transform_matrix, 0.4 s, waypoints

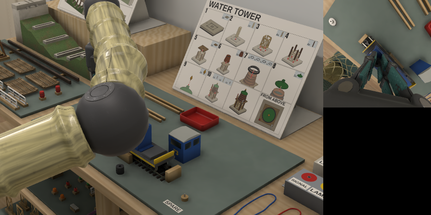R 663 187 127, 0 0 -100, 78 -62 1, 14. Camera 393 -1005 734, 29 84 -46, 94 -33 -1
matrix: 0.622 0.783 0.004 0.663 0.783 -0.622 -0.004 0.187 -0.001 0.005 -1.000 0.127; gripper: 0.014

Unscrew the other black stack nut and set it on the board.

matrix: 0.358 0.934 0.002 0.663 0.934 -0.358 -0.004 0.186 -0.003 0.003 -1.000 0.130; gripper: 0.000
